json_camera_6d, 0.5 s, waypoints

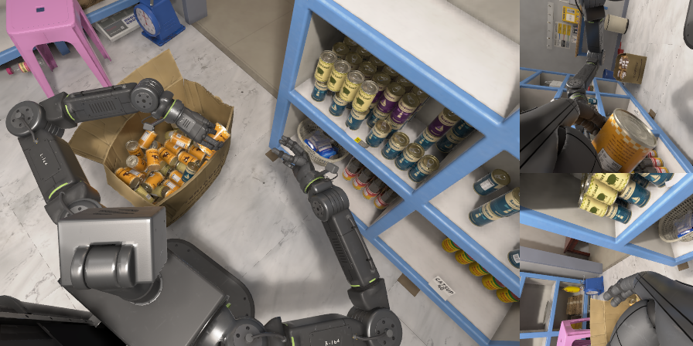R 54 -72 833, -84 -55 3, 30 -41 86, 72, tips 13 -3 104, 20 81 105, 5 82 105, -8 33 55, -18 33 49. L -130 -95 876, 53 14 84, -61 -63 49, 47, tips 12 -10 105, 20 -69 105, 5 -69 105, -8 -36 47, -18 -35 43. Base. Camera 1364, 7 -45 -89
{"right": {"position": [0.054, -0.072, 0.833], "rotation": [0.460, -0.731, -0.503, 0.298, -0.407, 0.864], "gripper": 0.072, "thumb": [0.013, -0.003, 0.104], "index": [0.020, 0.081, 0.105], "middle": [0.005, 0.082, 0.105], "ring": [-0.008, 0.033, 0.055], "little": [-0.018, 0.033, 0.049]}, "left": {"position": [-0.130, -0.095, 0.876], "rotation": [-0.593, 0.767, 0.245, -0.606, -0.626, 0.491], "gripper": 0.047, "thumb": [0.012, -0.010, 0.105], "index": [0.020, -0.069, 0.105], "middle": [0.005, -0.069, 0.105], "ring": [-0.008, -0.036, 0.047], "little": [-0.018, -0.035, 0.043]}, "base": [0.000, 0.000, 0.000]}

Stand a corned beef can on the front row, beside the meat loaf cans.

{"right": {"position": [0.008, -0.062, 0.823], "rotation": [0.586, -0.742, -0.327, 0.044, -0.374, 0.927], "gripper": 0.072, "thumb": [0.013, -0.003, 0.104], "index": [0.020, 0.081, 0.105], "middle": [0.005, 0.082, 0.105], "ring": [-0.008, 0.033, 0.055], "little": [-0.018, 0.033, 0.049]}, "left": {"position": [-0.085, -0.095, 0.813], "rotation": [-0.644, 0.620, 0.448, -0.343, -0.757, 0.556], "gripper": 0.032, "thumb": [0.015, -0.045, 0.095], "index": [0.018, -0.050, 0.102], "middle": [0.004, -0.052, 0.101], "ring": [-0.008, -0.036, 0.047], "little": [-0.017, -0.034, 0.044]}, "base": [0.000, 0.000, 0.000]}
